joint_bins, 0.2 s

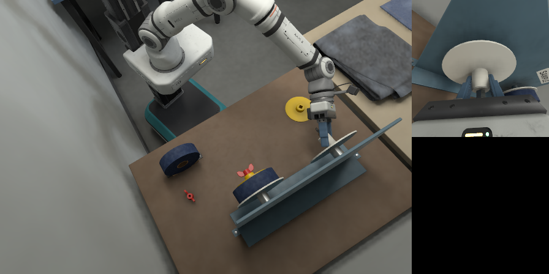R joints -19 45 83 -91 55 67, 807 65 968, 70 -62 -34, -15 -60 79, 36. Torso joints 420. Camera 804 -323 1729, -34 18 -92, 69 71 -12

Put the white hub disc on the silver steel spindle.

128 128 128 128 128 128 131 128
